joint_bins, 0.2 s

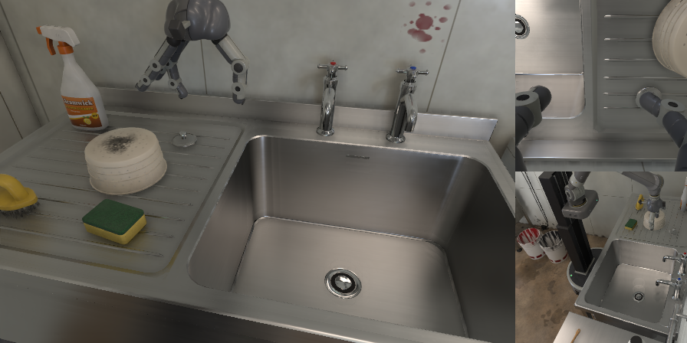R joints 23 35 24 86 -35 72 -104, 669 -71 474, 2 0 -100, 4 100 0, 96, tips 0 -67 176, 30 124 158, 0 53 178, -30 124 158. Torso joints 832. Camera 66 -318 734, 79 19 -58, 22 -97 -1

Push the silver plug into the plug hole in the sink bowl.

113 144 126 112 123 127 142 131 128 132 128 128 128 128 128 123 128 128 128 128 128
